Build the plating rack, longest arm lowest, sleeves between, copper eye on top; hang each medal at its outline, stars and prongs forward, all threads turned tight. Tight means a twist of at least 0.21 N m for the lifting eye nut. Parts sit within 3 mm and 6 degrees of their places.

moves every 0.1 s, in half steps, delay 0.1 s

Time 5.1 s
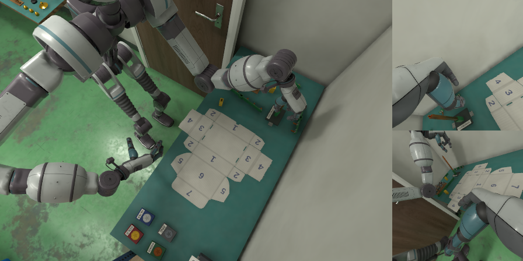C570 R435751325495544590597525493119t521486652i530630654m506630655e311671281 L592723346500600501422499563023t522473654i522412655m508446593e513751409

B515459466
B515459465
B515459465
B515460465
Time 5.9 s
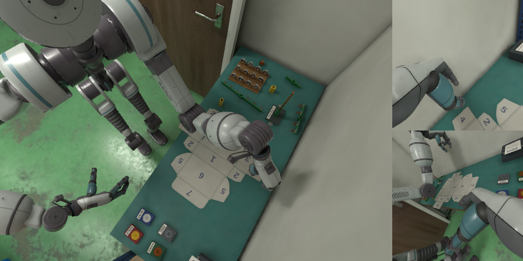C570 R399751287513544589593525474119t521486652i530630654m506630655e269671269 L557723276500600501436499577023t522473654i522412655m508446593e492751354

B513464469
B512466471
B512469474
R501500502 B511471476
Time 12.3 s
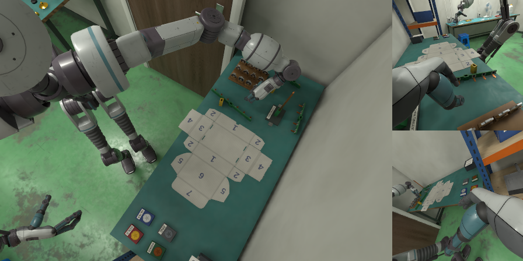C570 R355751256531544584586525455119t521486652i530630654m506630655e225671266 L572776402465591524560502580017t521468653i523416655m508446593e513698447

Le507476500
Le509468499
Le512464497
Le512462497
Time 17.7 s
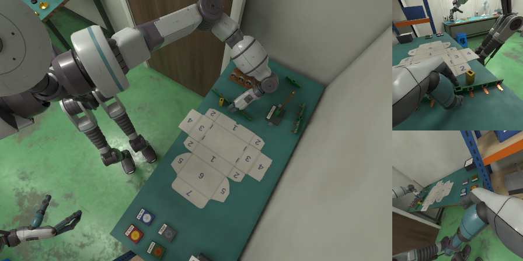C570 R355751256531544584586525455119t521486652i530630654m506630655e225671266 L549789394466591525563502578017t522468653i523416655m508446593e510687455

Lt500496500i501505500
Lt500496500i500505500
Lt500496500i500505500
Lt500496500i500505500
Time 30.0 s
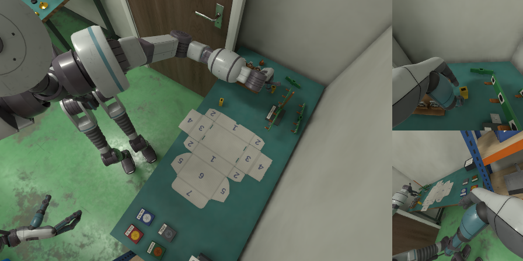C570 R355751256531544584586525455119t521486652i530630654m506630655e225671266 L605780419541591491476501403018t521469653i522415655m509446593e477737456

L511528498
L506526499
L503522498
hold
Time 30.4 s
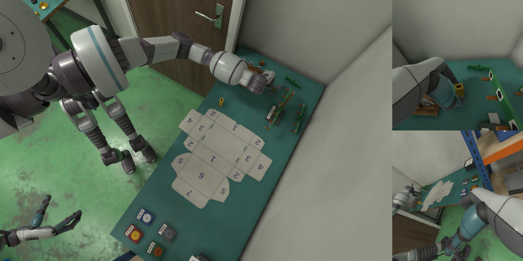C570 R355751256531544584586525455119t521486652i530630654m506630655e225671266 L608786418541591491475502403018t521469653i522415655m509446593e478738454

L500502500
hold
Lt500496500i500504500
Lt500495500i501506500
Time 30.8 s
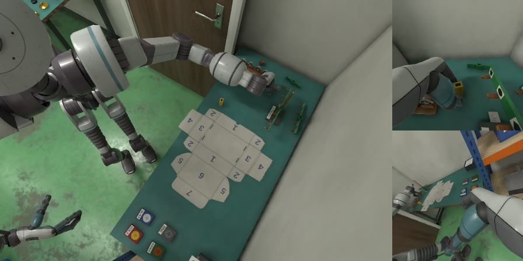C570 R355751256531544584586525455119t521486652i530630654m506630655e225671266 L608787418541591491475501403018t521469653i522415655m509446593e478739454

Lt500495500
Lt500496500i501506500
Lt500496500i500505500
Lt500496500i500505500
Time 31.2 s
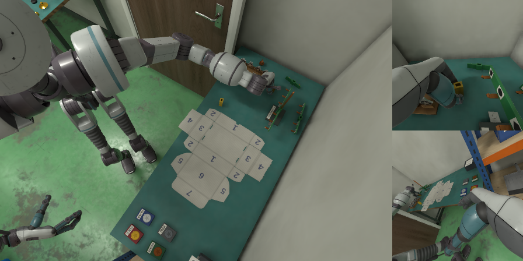C570 R355751256531544584586525455119t521486652i530630654m506630655e225671266 L608787418541591491475501403009t521463653i524422655m509446593e478739454

Lt500496500i501506500
Lt500501500i500502500
Lt500494498i501507497m500500499
Lt501487496i502513495m500500496
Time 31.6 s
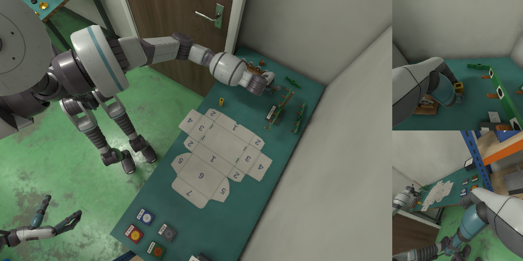C570 R355751256531544584586525455119t521486652i530630654m506630655e225671266 L608787418541591491475501403006t521462653i524425655m509446593e478739454

Lt502482494i503516494
Lt502483495m500500496
Lm500500496
Lm500500496
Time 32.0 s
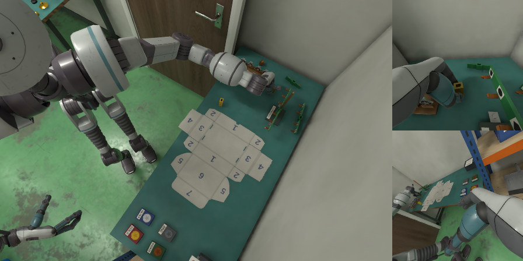C570 R355751256531544584586525455119t521486652i530630654m506630655e225671266 L608787418541591491475501403003t521460653i524427654m509446588e478739454

Lm500500496
hold
Lm500500496
L500494500
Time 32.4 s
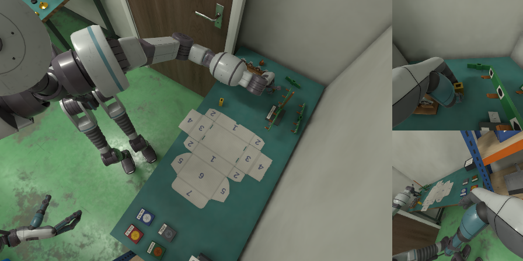C570 R355751256531544584586525455119t521486652i530630654m506630655e225671266 L608787418541591491475501403004t521460653i524427654m509446584e478739454

L500480500t503484495m500500497
L502458499500506500500m500499497e505482516
L501434497501516502500e501470528
L499412494501530502500e494460539
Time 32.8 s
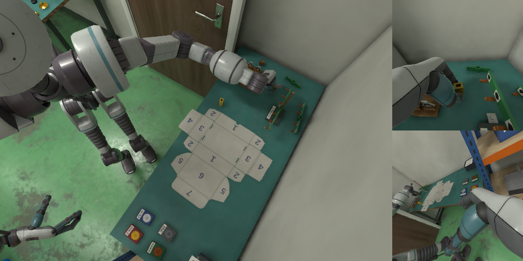C570 R355751256531544584586525455119t521486652i530630654m506630655e225671266 L608781418541591490472502404004t521460653i524427654m509445579e478737455

L500396488501546502500e487448551
L502392485502558503500e485444552
L506390480500562504500e489444547
L510394475498562501500e494446539
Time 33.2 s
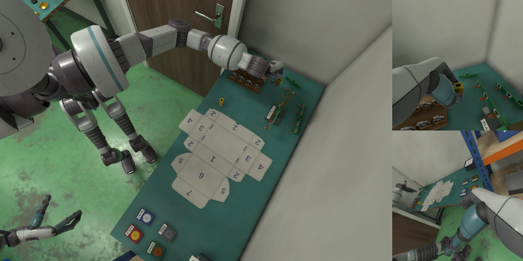C570 R355751256531544584586524455119t521486652i530630654m506630655e225671266 L608760414533592478441502419004t521460653i524427654m509445579e476727465

L512400467499564498500
L515406460500564496500
L518412453499564494500
L522418449497564495500
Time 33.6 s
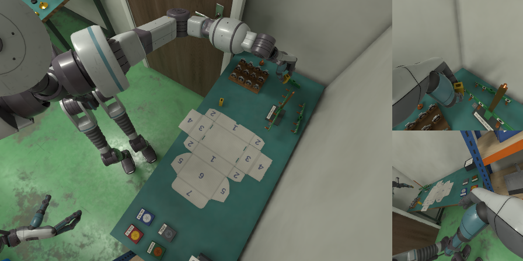C570 R355751256531544584586525455119t521486652i530630654m506630655e225671266 L610739406521592466412503453004t522460653i524427654m509445579e477716471

L524422447497562495500
L524430447497562495500
L521438450495562496500
L515450456497562499500
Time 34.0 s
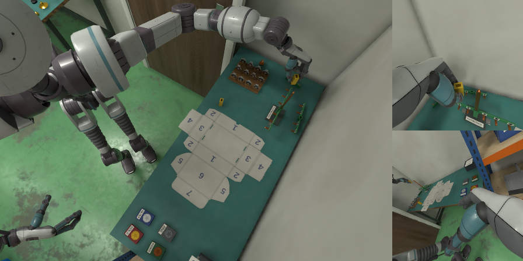C570 R355751256531544584586525455119t521486652i530630654m506630655e225671266 L613724394506591459400505498004t522460653i525427654m509445579e484708470

L510466463498562504500
L505478471499552506500
L505488481500538504500
L501496490500522504500
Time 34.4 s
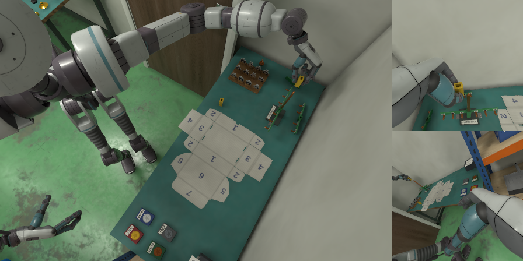C570 R355751256531544584586525455119t521486652i530630654m506630655e225671266 L614717387487591460407503537004t522460653i525427654m509445579e496702464

L500498496499510503500e511486495
hold
hold
hold
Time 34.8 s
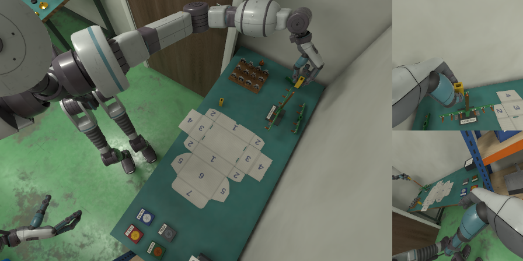C570 R355751256531544584586525455119t521486652i530630654m506630655e225671266 L614716386483591461410502544004t522460653i525427654m509445579e499700462

hold
hold
hold
L496502490501500502500
L492506479502502503500
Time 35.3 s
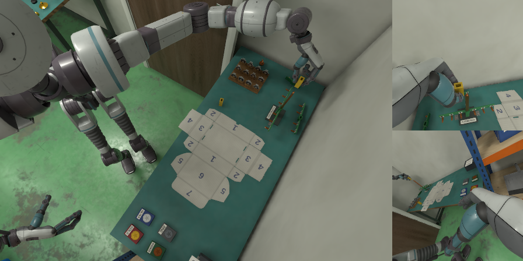C570 R355751256531544584586525455119t521486652i530630654m506630655e225671266 L614717385483591461410501544004t522460653i525427654m509445579e499700462

L489510471502502503500
L490514473502502503500t504484495m500499500
L492518484
L497520495
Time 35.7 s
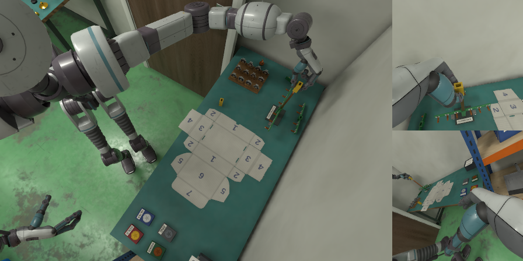C570 R355751256531544584586525455119t521486652i530630654m506630655e225671266 L612719380480591463411499545004t522460653i525427654m509444578e500699461

L498524501
L500522500
L500520500
L500516500
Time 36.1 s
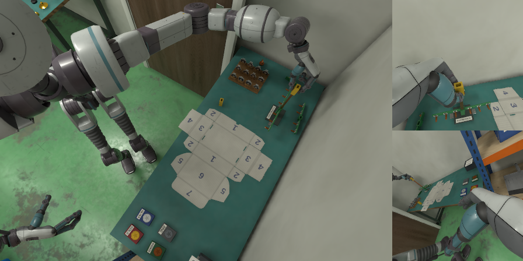C570 R355751256531544584586525455119t521486652i530630654m506630655e225671266 L612724380480591463411499545004t523460653i525426654m509444578e499701461

L500510500
hold
hold
hold
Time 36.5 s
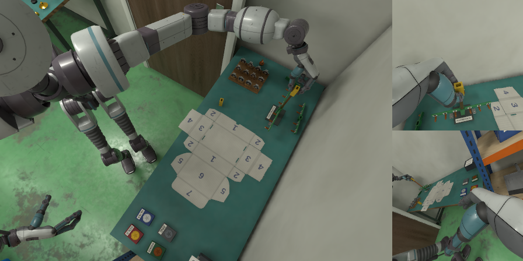C570 R355751256531544584586525455119t521486652i530630654m506630655e225671266 L612726380480591463411499545004t523460653i525426654m509444578e499701461

L500510500
L500526500
L500550500
L500568500e492512503
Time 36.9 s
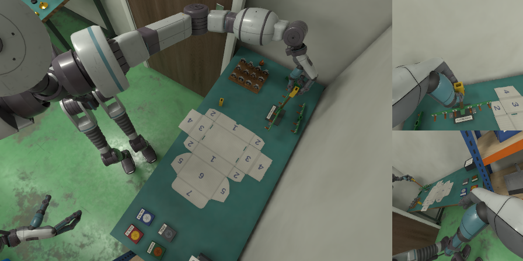C570 R355751256531544584586525455119t521486652i530630654m506630655e225671266 L612729380480591463411499545004t523460653i525426654m509444578e499702461

L500580500
L500584500
L500586500
L500582500
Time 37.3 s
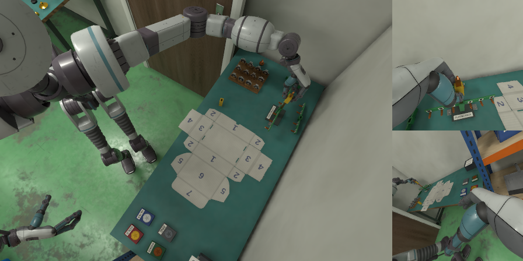C570 R355751256531544584586525455119t521486652i530630654m506630655e225671266 L612746380480591463411499545004t523460653i525427654m509444578e497706461

L500574500e495516496
L500562500
L499542498
L499526498t501488497i501511497
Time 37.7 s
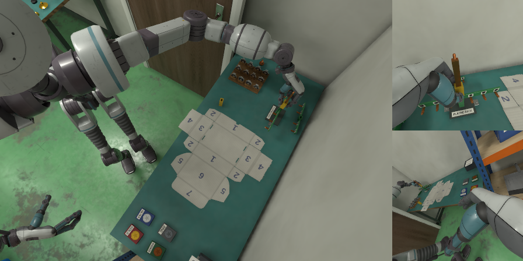C570 R355751256531544584586525455119t521486652i530630654m506630655e225671266 L612761380480591463411499545004t523460653i525426654m509444578e496710460

L500510500t501496499i501504499
Lt500501500i501500500
Li500499500
Lt500501500
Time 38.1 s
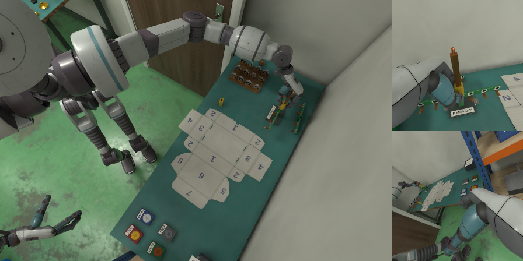C570 R355751256531544584586525455119t521486652i530630654m506630655e225671266 L612762380480591463411499545007t522461653i525425655m509444579e496711459

L500502500i499499500
Lt501503500i500497500
Lt500506500i499493500m500502503
Li499493500m500501504
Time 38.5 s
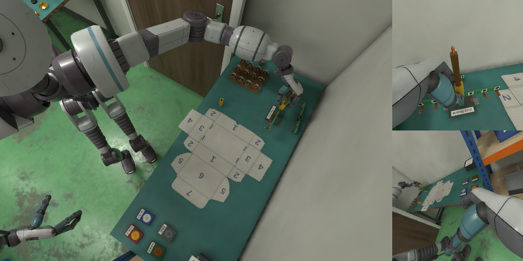C570 R355751256531544584586525455119t521486652i530630654m506630655e225671266 L612763380480591463411499545010t523463653i524423655m509444579e496711459

Lt499503500m500500507
Lm500500507
hold
hold
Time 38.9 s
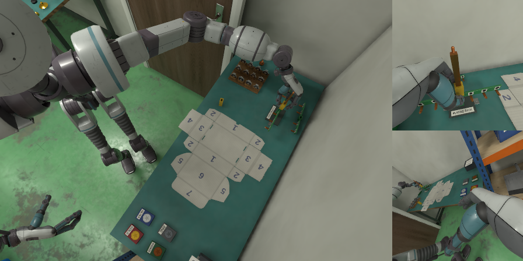C570 R355751256531544584586525455119t521486652i530630654m506630655e225671266 L612763380480591463411499545017t522468653i523417655m509445587e496711459

Lm500500503
hold
Lm500500503
L504492507m500500503
L508482516
L516468530
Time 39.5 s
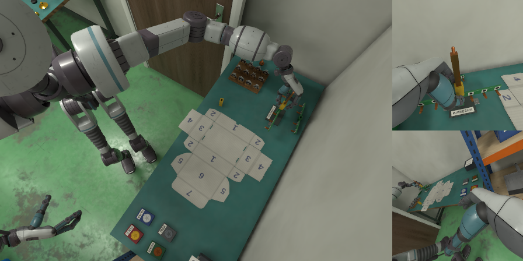C570 R355751256531544584586525455119t521486652i530630654m506630655e225671266 L612762381480591463411499545016t522468653i523417655m509446591e496711459

L524462539
L533470534500498500500
L543490520497496502500i499499500
L557518500495494503500
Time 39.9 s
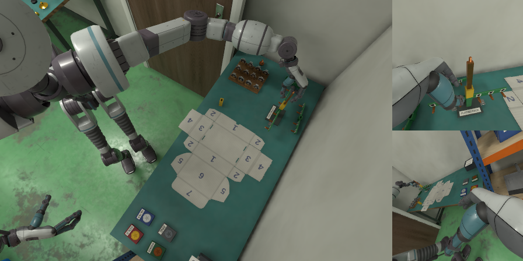C570 R355751256531544584586524455119t521486652i530630654m506630655e225671266 L617756388480591462410499544016t522468653i523417655m509446592e498709459

L566544485492492503500
L566554478492492503500t500501500e548496444
L562552478492492503500e546488445
L556544480493492500500e543496445
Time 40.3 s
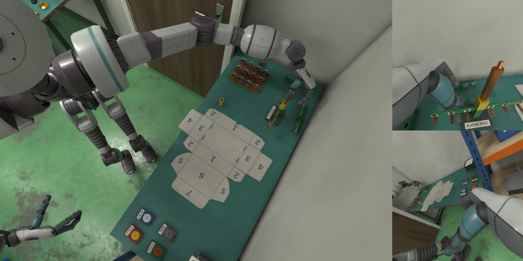C570 R355751256531544584586525455119t521486652i530630654m506630655e225671266 L629762386480588456408499540017t522468653i523416655m509445592e507709449

L549542481493492500500e537504442
L545538481496492500500e537500442
L542534484496494500500e532496442
L533528489497494499500
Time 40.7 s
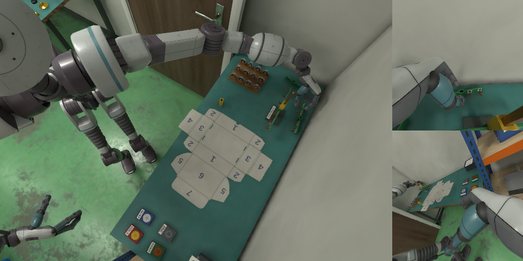C570 R355751256531544584586524455119t521486652i530630654m506630655e225671266 L640770382481585451406500535018t522469653i523416655m509445592e517708436

L522518491
L510508496499498498500
hold
hold
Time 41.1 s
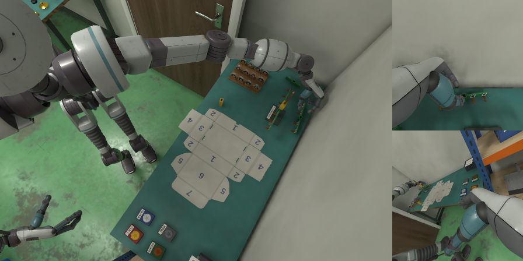C570 R355751256531544584586525455119t521486652i530630654m506630655e225671266 L646774380482584448406500533018t522469653i523416655m509445592e521709428

hold
hold
hold
hold
L499510494
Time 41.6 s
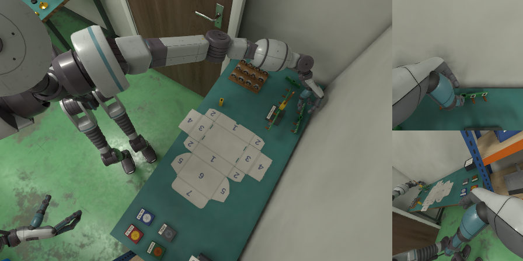C570 R355751256531544584586525455119t521486652i530630654m506630655e225671266 L645775380483584448406501533018t522469653i523416655m509445592e521709428

L497524488
L496538482500502500500
L496544479
L496544482
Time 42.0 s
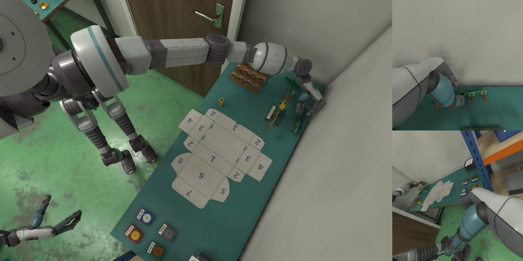C570 R355751256531544584586525455119t521486652i530630654m506630655e225671266 L645780378482584448406501534018t522469653i523416655m509445592e521711425

L497536488
L497528492
L496524493
L498514497
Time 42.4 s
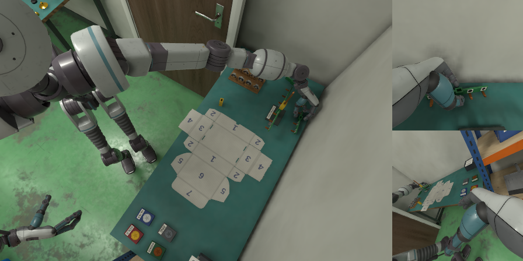C570 R355751256531544584586525455119t521486652i530630654m506630655e225671266 L644787375482584448406501534018t522469653i523416655m509445592e521716420

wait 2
L500500500t499499500i500502500
Lt500496500i501505500
Li501506500
Lt500496500i501506500
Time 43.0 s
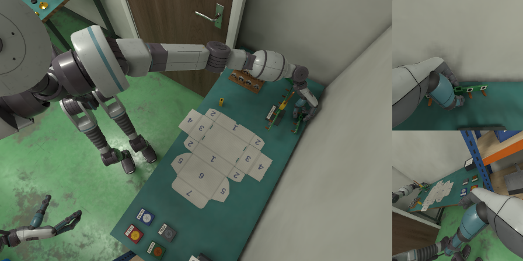C570 R355751256531544584586525455119t521486652i530630654m506630655e225671266 L644788375482584448406501534016t521467653i523418655m509445592e521717419

Lt500497500i501505500
Li500505500
Lt499497500i500505500
Lt499497500i500505500
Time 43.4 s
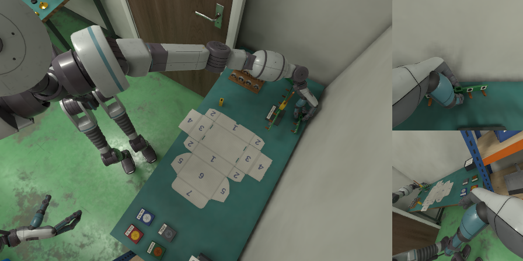C570 R355751256531544584586525455119t521486652i530630654m506630655e225671266 L644789375482584448406501533008t522463653i524424655m509445592e521717419

Lt500496500i501506500
Lt501498500i501504499
Lt501492498i502510497m500500498
Lt501485495i502515494m500501496
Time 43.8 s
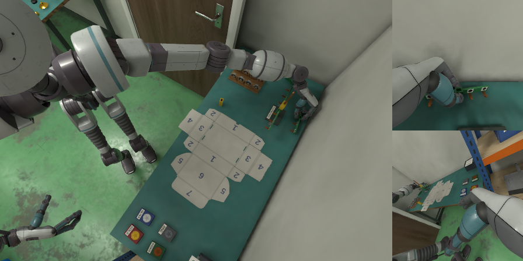C570 R355751256531544584586525455119t521486652i530630654m506630655e225671266 L644788375482584448406501533005t521462653i524428655m509445592e521716419

Lt502483495i503516494
Lt502482495i503518494m500500496
Lm500500496
Lm500500496
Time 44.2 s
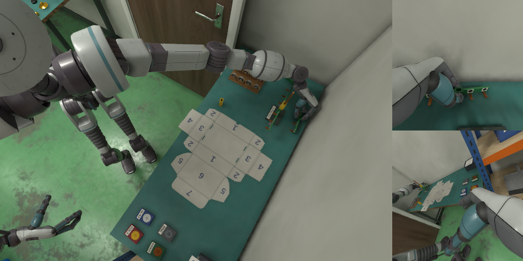C570 R355751256531544584586525455119t521486652i530630654m506630655e225671266 L644789375482584448406501533003t521460653i525429655m509446588e521717419

Li503518493m500500496
hold
Lm500500496
L500492500
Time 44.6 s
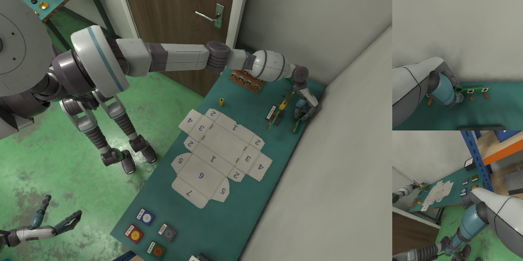C570 R355751256531544584586525455119t521486652i530630654m506630655e225671266 L644789375482584448406501533003t521461653i525430655m509446583e521717419

L500480500
L499458503501500502500m500499498
L497432507e499460548
L493410511500502504500e499442555
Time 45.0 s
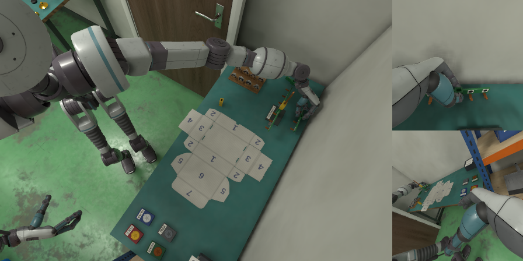C570 R355751256531544584586525455119t521486652i530630654m506630655e225671266 L644781375482584449406500534003t521461653i526430655m509445579e520712426

L491394515501504506500
L489390516503504508500
L486390516501506509500
L484390517501506509500t504482495m500499499
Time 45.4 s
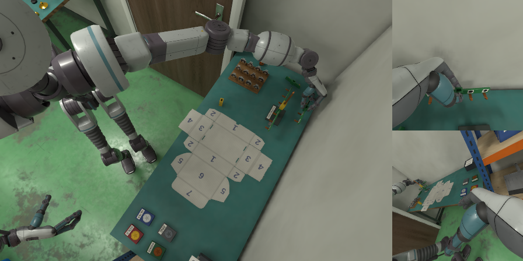C570 R355751256531544584586525455119t521486652i530630654m506630655e225671266 L642761378477584451407496536003t521461653i526430655m509445579e520702434

L484388517501504509500
L478390518501504506500
L472392520500504504500
L458402519498502501500
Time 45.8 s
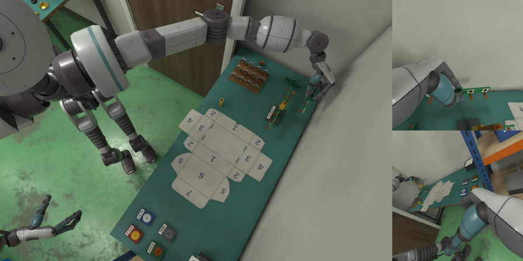C570 R355751256531544584586525455119t521486652i530630654m506630655e225671266 L637738381472583452408491538004t521461653i526430655m509444578e519693441

L439412519495500496500
L424430526495500492500e433544567
L417448530495502489500
L427470526496504490500
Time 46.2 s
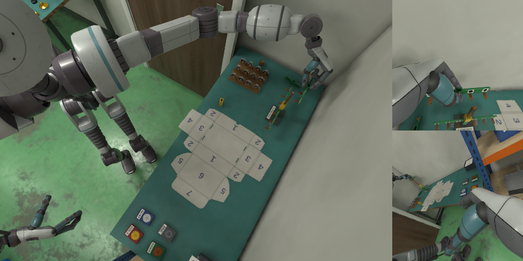C570 R355751256531544584586525455119t521486652i530630654m506630655e225671266 L624721385476584451408496539004t521461653i526430655m509444578e509698452

L451486519497506495500
L473498510
L490504504498504501500
Lt505482495i502517494
